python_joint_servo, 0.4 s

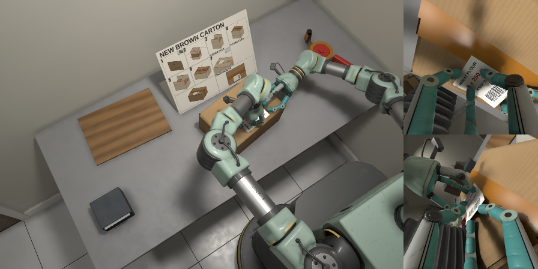R joints 66 31 -83 54 -51 87 -129, 559 -78 160, -17 95 -27, 5 -27 -96, 27, tips 0 -19 146, 21 12 147, -19 11 146. L joints 93 12 -106 80 -111 89 21, 541 24 150, 0 0 -100, 94 -34 1, 41, tips 0 29 147, 24 -14 147, -23 -14 147. Torso joints 422. Base. Camera 170 452 1252, 34 -21 -92, -52 -85 0
right.servo_j([1.147, 0.541, -1.450, 0.937, -0.886, 1.515, -2.249])
right.gripper.move(0.027)
right.move_thumb(0.000, -0.019, 0.146)
right.move_index(0.021, 0.012, 0.147)
right.move_middle(-0.019, 0.011, 0.146)
left.servo_j([1.623, 0.204, -1.855, 1.399, -1.933, 1.551, 0.375])
left.gripper.move(0.041)
left.move_thumb(0.000, 0.029, 0.147)
left.move_index(0.024, -0.014, 0.147)
left.move_middle(-0.023, -0.014, 0.147)
torso.move(0.422)
base.move(0.000, 0.000, 0.000)

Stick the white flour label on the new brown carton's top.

right.servo_j([1.314, 0.662, -1.489, 1.040, -0.963, 1.571, -2.119])
right.gripper.move(0.023)
right.move_index(0.017, 0.010, 0.147)
right.move_middle(-0.016, 0.010, 0.147)
left.servo_j([1.634, 0.201, -1.855, 1.402, -1.927, 1.563, 0.374])
left.gripper.move(0.043)
left.move_thumb(0.000, 0.030, 0.148)
left.move_middle(-0.028, -0.016, 0.148)
